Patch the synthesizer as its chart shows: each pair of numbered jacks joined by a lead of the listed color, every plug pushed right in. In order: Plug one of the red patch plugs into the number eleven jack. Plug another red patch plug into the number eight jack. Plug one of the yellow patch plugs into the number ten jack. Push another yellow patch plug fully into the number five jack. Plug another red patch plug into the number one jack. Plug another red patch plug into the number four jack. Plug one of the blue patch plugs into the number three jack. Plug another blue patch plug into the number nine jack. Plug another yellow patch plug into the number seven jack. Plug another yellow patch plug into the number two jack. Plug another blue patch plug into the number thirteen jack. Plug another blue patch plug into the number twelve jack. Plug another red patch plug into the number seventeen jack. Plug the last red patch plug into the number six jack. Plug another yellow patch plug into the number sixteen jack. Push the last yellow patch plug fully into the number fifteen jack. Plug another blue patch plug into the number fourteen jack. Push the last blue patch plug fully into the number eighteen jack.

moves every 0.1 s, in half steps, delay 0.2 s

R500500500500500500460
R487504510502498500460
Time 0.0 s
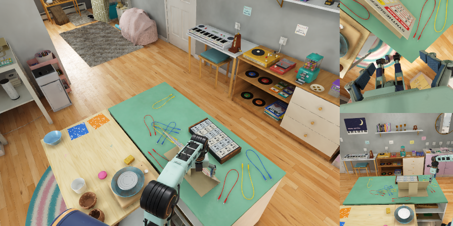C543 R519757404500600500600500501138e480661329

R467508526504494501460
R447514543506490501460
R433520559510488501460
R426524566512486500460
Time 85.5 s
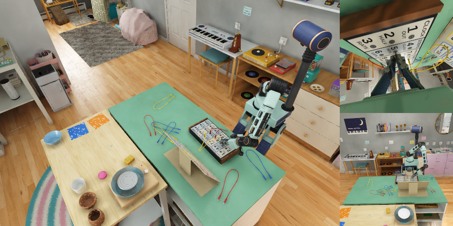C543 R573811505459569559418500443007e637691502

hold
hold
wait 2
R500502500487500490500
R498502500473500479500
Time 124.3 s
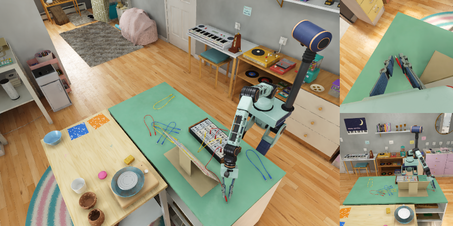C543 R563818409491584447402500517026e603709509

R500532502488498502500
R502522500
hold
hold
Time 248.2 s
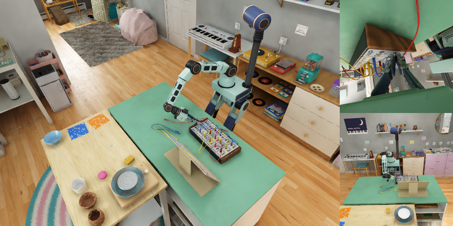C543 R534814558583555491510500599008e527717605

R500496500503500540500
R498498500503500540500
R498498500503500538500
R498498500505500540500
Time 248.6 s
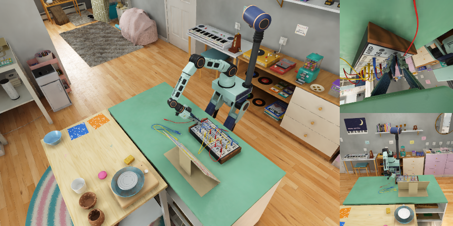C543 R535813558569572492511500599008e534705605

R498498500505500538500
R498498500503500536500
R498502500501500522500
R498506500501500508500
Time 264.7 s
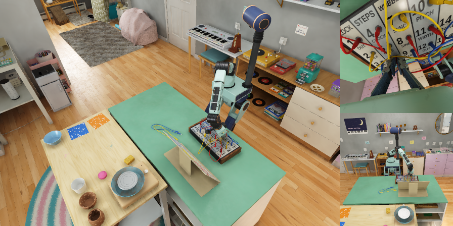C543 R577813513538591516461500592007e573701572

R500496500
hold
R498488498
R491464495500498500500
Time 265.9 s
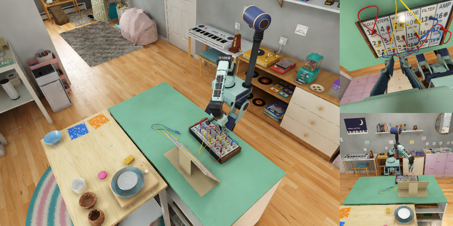C543 R568781512523595518436501577019e578689580

R433432511489466507500
R421452512489466507500
R413472513489466507500
R405486514489466507500
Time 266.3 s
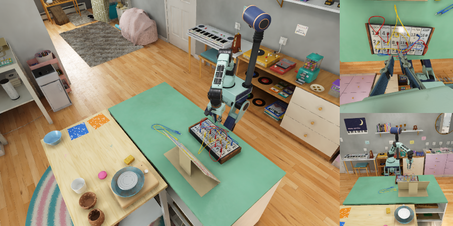C543 R556764514512598515419501558019e577684586

R403494517487466508500
R403498517487466506500
R404498519487466506500
R403500517484466504500
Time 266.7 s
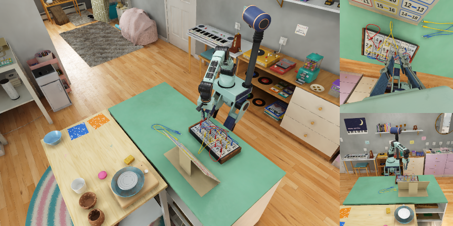C543 R538762517504599509408501538019e572682590

R403504517484466502500
R402512519484466502500
R411530516484466502500
R423552516484466502500
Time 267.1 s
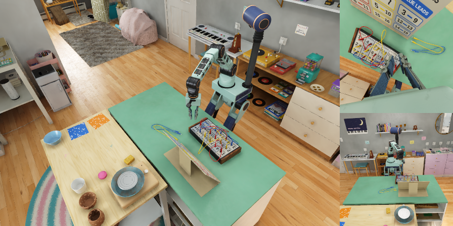C543 R515762523501600498401501510019e562682598

R441572512486466500500
R459586509486466498500
R473596508485466496500
R479596507483466496500
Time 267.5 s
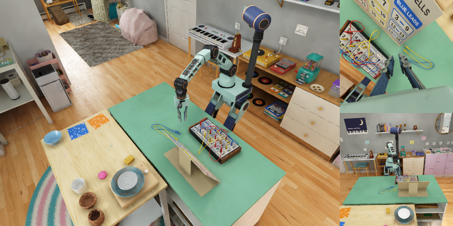C543 R501772526502599488401500488019e554685601

R481598507485466496500
R483600506485466496500
R484592504487470496500
R485584506487472494500
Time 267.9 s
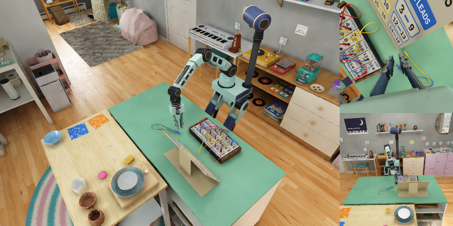C543 R495793528509597479407501462019e543693604

R486568504489476495500
R488550504494482497500
R494532501496488497500
hold
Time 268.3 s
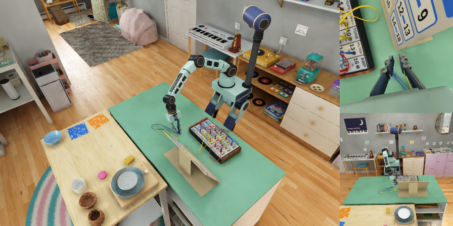C543 R492813529519595473419500442019e530709606

hold
hold
R500500500
R498504502498500498500
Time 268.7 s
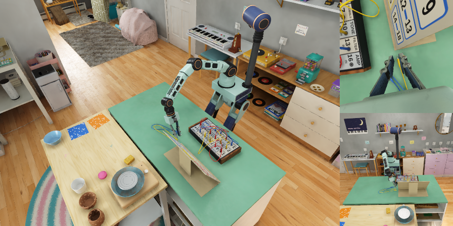C543 R491815529521594473421500439019e529711606

R497510506491500493500
R493518511484500488500
R490522515480500482500
R492524515475498481500
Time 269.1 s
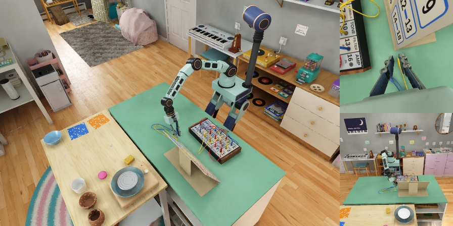C543 R491817530524592469421500439019e526714610

R492522513478498483500
R493522511480500482500
R495520507482500484500
R495518507484500488500
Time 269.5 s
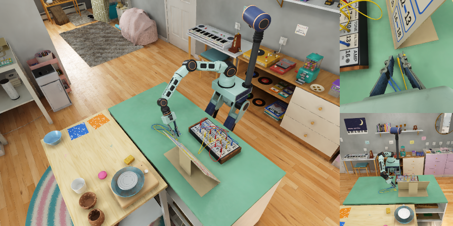C543 R489821533534583456421500438019e520722618

R497514504487500490500
R499518504489500491500
R498522502
R498518500498500498500
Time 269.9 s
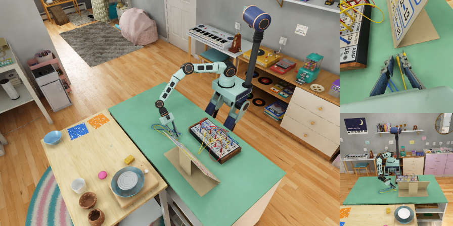C543 R488825534542574447422500438019e516732623

hold
hold
R502506500
R502508500
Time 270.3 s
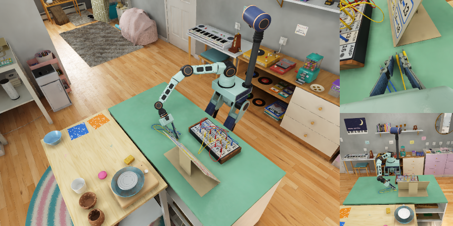C543 R488828535544571444422500438019e515736624

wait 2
R502508500500500500491
R502508500500500500491
R500508498502500500491
R498508498502500502490
hold
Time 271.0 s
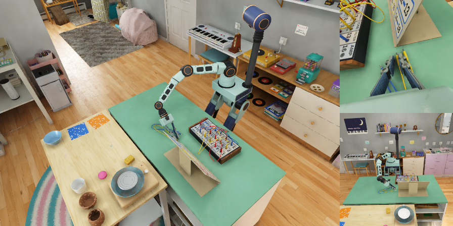C543 R489829535544570444422500438010e515737624

hold
hold
hold
hold
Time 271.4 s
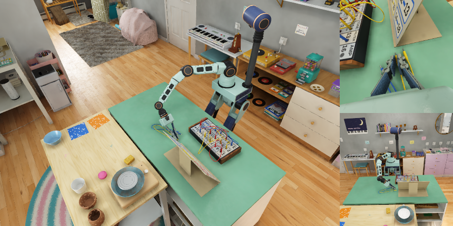C543 R488829535544571445422500438008e515737624

hold
R500494500502502502500
R500470500502506502500
R502438498504512503500
R502414500509520507500
R503404506513528508500
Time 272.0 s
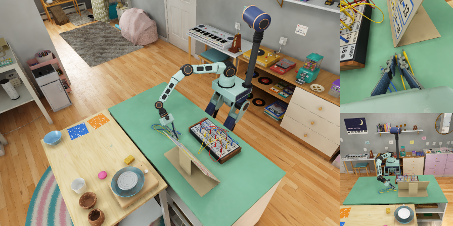C543 R488826534543571444421500439008e515733625

R504400516515530506500
R505400524515530506500
R503398526515530504500
R506402528515530504500
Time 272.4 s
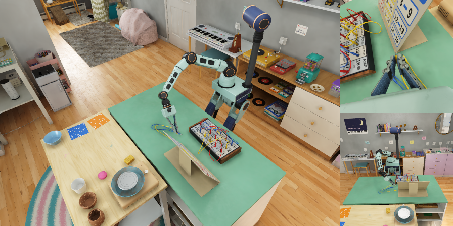C543 R489807536528578444410500456008e523709630

R504400530517530504500
R506400529517530504500
R504400528516532502500
R502404534516532500500
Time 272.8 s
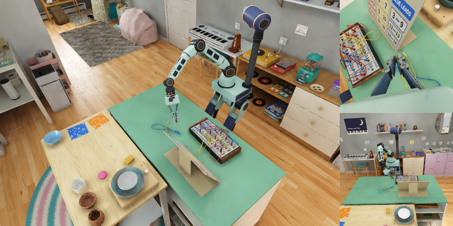C543 R490782543510585449402500481008e544681632

R502410544518530500500
R504422558518530500500
R504438576518532498500
R506460592518532496500
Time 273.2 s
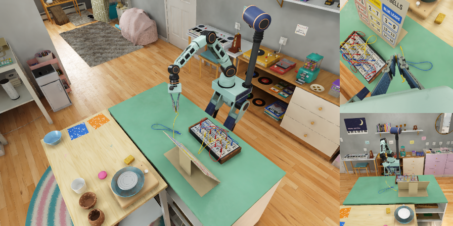C543 R491761551498591458400500505008e561669632

R505480602518532496500
R504494604518532496500
R504500604517532494500
R504504604517530492500
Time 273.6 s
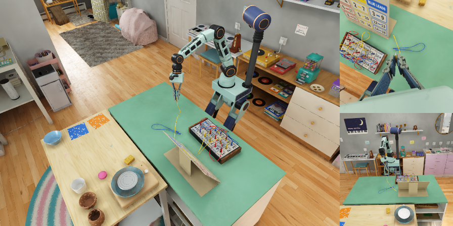C543 R493753571491595471404500530008e573663636

R504504606517532492500
R504502606517532492500
R504502604515530492500
R504504606515532490500
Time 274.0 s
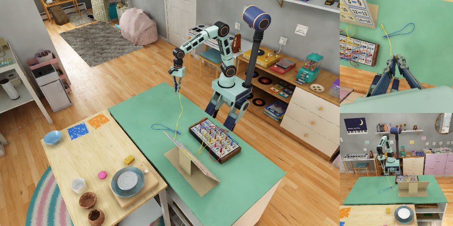C543 R494754594491598484414500552008e579661639

R504502604515532488500
R502502596513528490500
R501502587511526491500
R503502572509522491500
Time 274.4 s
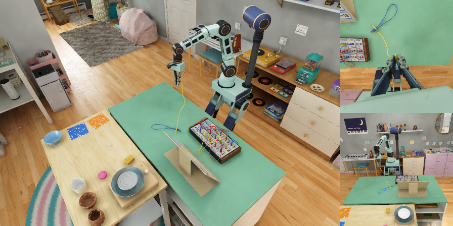C543 R496754617496600495429501570008e581661641

R501502556507516493500
R501500536505510495500
hold
R500500502
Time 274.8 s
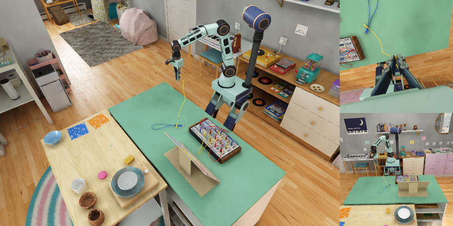C543 R497754630501600500439500579008e580661642

hold
hold
hold
R501500526502510498500
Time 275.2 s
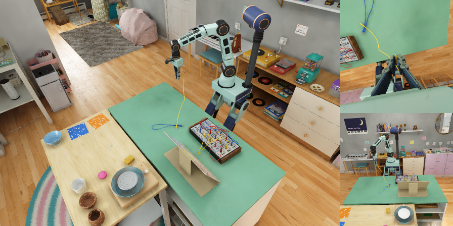C543 R497754632502600502441500581008e580661642

R504500550505518493500
R518502544507526489500
R530502512508530487500
R535502459508532485500
